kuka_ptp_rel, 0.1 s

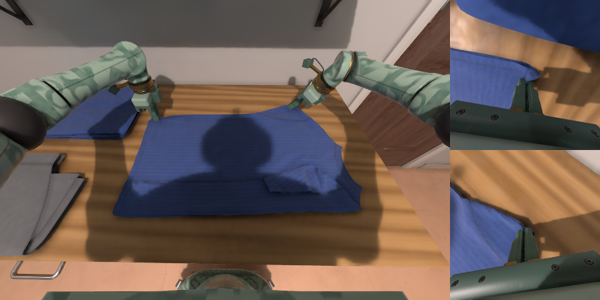R joints 100 35 -98 51 -84 66 -65, 728 -265 788, 28 39 -88, 81 -58 0, 3. L joints 94 29 -82 57 113 -105 -29, 670 258 781, 0 0 -100, 100 0 0, 2. Torso joints 187. Base. Head 0 54. Camera 211 0 1208, 58 0 -81, 0 -100 0

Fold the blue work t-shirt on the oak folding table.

R: PTP_REL {A1 0.06, A2 -0.16, A3 0.01, A4 -0.26, A5 0.00, A6 0.19, A7 -0.13}
R: GRIP(1.1)
L: PTP_REL {A1 0.01, A2 -0.11, A3 0.04, A4 -0.31, A5 0.03, A6 -0.06, A7 -0.17}
L: GRIP(0.9)
